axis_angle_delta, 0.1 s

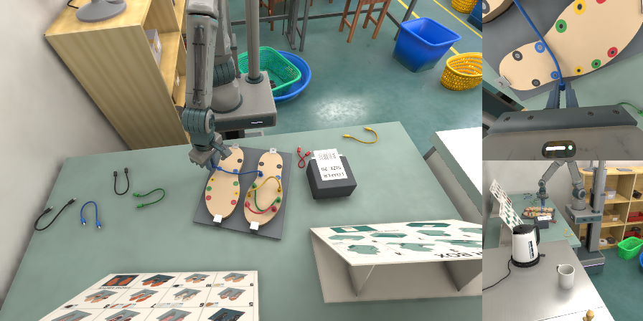R 430 -54 855, -2 -3 -100, 80 -60 0, 10. Camera 884 64 1516, -57 -2 -82, 8 99 -8

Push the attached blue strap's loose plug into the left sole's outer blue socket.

position: -1.4 2.6 0.7; rotation: -0.76 0.62 -0.19 10.7; gripper: 0.0
